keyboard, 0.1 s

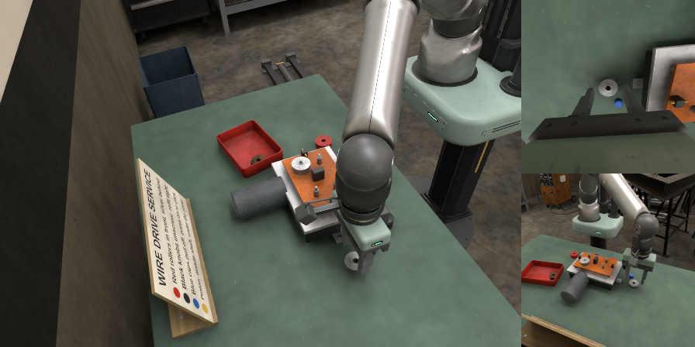R 97 604 376, 0 100 0, -29 0 96, 52. Camera 648, -8 71 70, 99 12 0

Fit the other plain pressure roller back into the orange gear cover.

> f8
